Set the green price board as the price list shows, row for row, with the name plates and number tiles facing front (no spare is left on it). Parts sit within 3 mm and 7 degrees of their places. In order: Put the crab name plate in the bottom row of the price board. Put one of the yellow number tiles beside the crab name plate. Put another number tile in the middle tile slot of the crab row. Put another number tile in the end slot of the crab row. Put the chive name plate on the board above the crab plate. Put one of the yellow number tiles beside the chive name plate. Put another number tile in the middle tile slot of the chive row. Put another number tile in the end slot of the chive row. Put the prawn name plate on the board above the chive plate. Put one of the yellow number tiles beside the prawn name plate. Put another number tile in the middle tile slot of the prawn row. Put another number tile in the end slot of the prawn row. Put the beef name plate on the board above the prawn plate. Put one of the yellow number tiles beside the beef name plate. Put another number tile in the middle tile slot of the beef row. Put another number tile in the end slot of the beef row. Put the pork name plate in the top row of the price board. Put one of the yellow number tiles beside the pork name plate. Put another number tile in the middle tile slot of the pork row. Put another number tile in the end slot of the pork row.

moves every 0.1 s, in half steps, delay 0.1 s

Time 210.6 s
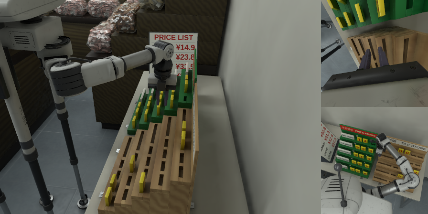C533 R503642464501600500600499491022e437584405

R440540406
R440540406499500502500e401508470
R440540406
R439540403
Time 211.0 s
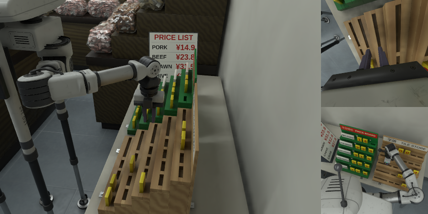C533 R491650444500600500600500491022e416588397

R440540406
R440540406
R440540406
R440540406
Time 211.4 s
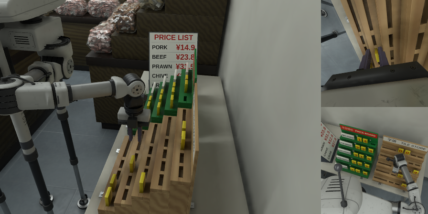C533 R479659425500600500600500491022e396592394

R440540406
R441542410
R446544416
R460548438499500502500
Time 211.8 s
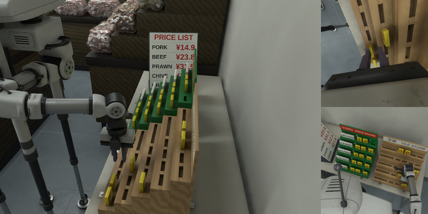C533 R467667407501600500600500491022e379597395

R474550459
R487544482
R496532492
R500518500
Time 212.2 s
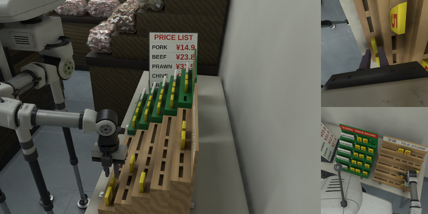C533 R462676399500600500600500491022e372602396

hold
hold
R500500500
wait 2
R502506501
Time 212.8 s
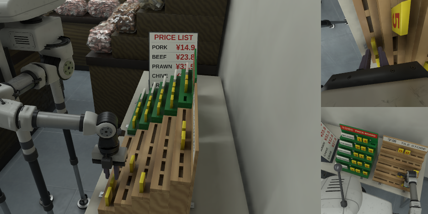C533 R462678399500600500600500491022e373603396

R502512504
R502516504
R502516501
R501510498
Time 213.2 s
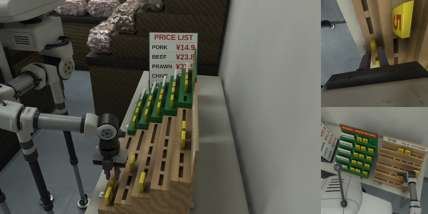C533 R462680400500600500600500491022e373604395

hold
hold
R499500502500500500478
hold
hold
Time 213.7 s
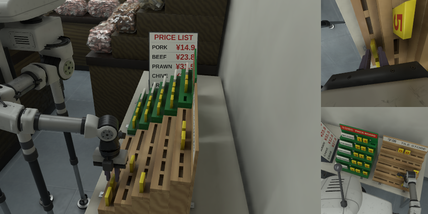C533 R462681400500600500600500491022e373605395

hold
hold
hold
hold
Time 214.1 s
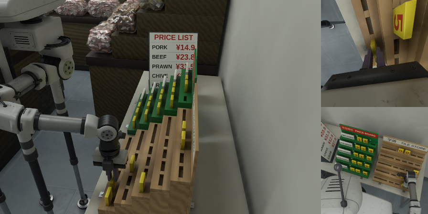C533 R462681400500600500600500491011e373605395

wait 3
R500488500
R500472500
R500450500
R500434500
R500426500
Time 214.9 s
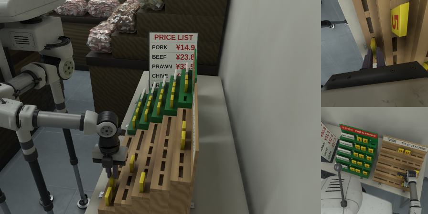C533 R462674400500600500600500491011e373600396

R502426501
R502442501
R502462501
R499482502
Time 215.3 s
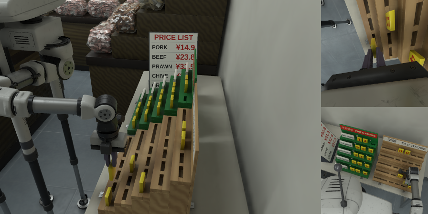C533 R462662400500600500600500491011e372594397

hold
R500500500
hold
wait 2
R513488516
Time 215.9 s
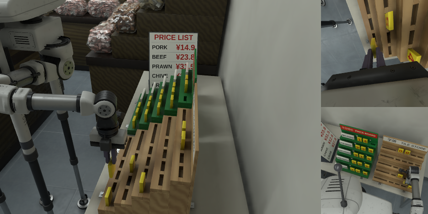C533 R462660400500600500600500491011e372593397

R528476535
R545464556
R556460570
R563456581
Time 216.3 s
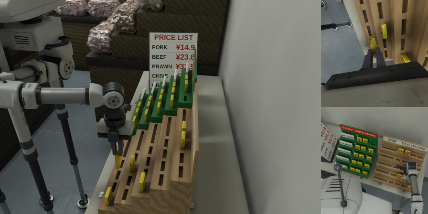C533 R470653410500600500600500491011e381589395

R566458584e579480494
R566458584501500498500
R566458584
R565456585
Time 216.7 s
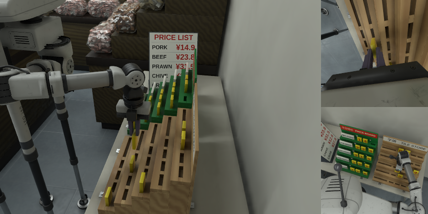C533 R484645427500600500600500491011e399584395

R567456586
R568458585
R566458584
R565456585
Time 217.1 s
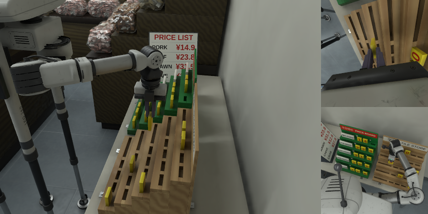C533 R497636444499600500600501491011e418578400

R565456585
R565458585501500498500
R566458584e589494545
R566456584e591506549
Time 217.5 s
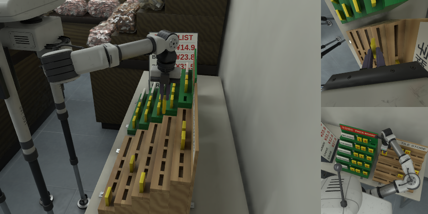C533 R510627461500600500600500490011e437574409

R566458584e588502557
R565460585
R564466584
R562486580
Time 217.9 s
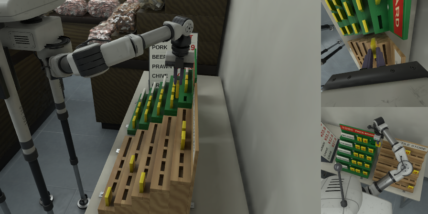C533 R524619478499600500600501490011e454573422

R555512569
R535540543
R514554514
R501548498
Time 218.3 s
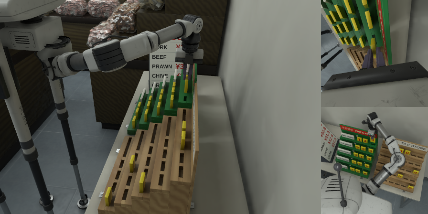C533 R532625488500600499600500490011e463576430

R500534497
R500518500
R500508500
hold
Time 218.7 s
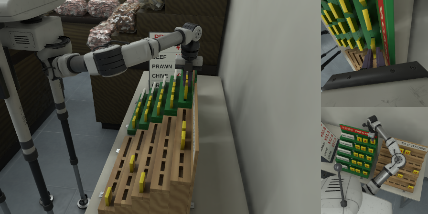C533 R531630488500600500600500491011e463578429

hold
hold
R498506499
R497512500
R498518499
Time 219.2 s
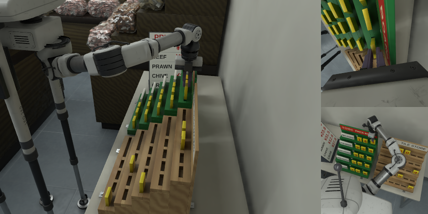C533 R531631488500600500600500491011e463578429

R500522500
R500524500
R500524500
hold
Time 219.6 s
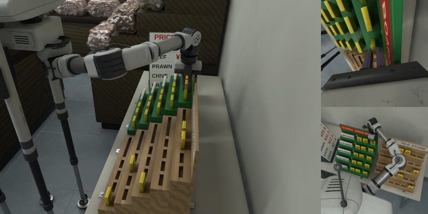C533 R531635488500600500600500490011e463580428

hold
hold
R500504500500500500511
hold
hold
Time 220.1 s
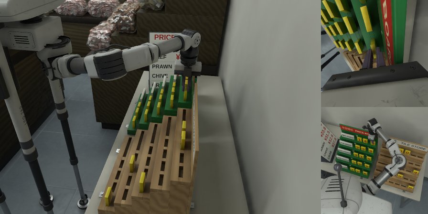C533 R531636488500600500600500490019e463581428

hold
R498486499
R494460501
R480436512
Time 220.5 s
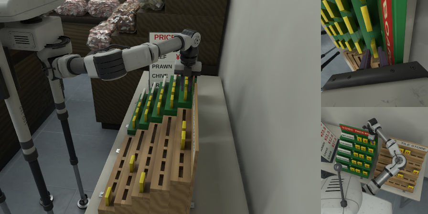C533 R531633488500600500600500490022e462579428

R457424532
R438432553
R428448571
R424462583e505484517
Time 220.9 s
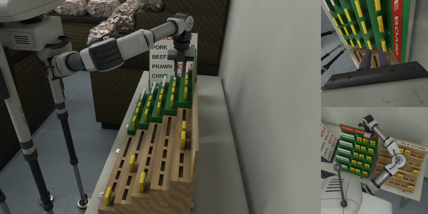C533 R522621495501600500600499490022e460573429

R421468586e517500521
R420472584
R421472586502500501500
R420470587e522488540
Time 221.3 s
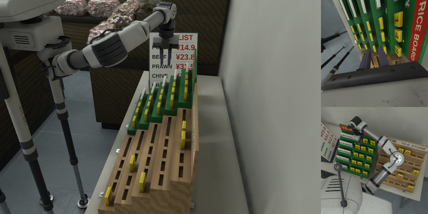C533 R504613514501600500600499490022e462569435

R420470587e529500546
R423472584e526492551
R425474581e519480556
R431474573e528496558
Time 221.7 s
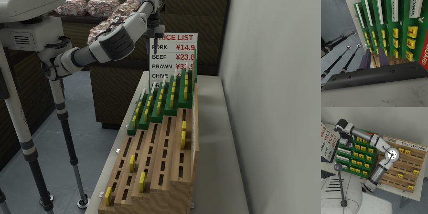C533 R490608529501600500600499490022e467568442

R440478562e527502552
R457486548
R471490533
R482494519
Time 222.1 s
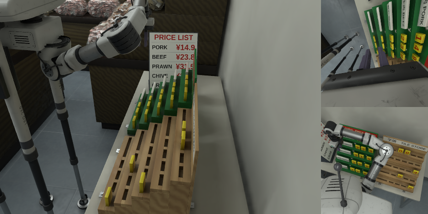C533 R478604542501600500600499490022e471565454

R492496507
hold
hold
hold
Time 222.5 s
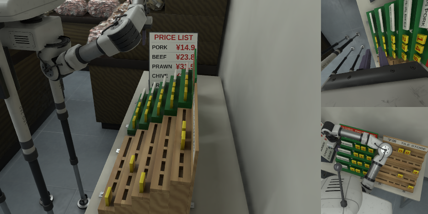C533 R477603542501600500600499490022e471565455

hold
hold
hold
hold
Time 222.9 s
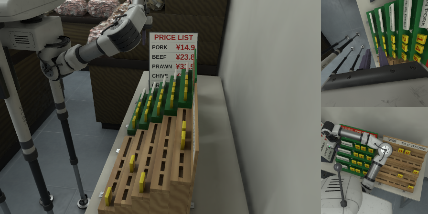C533 R477603542501600500600499490022e471565455

hold
hold
hold
hold
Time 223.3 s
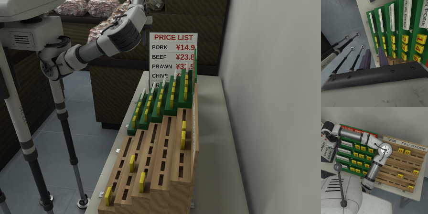C533 R477603542501600500600499490022e471565455

done
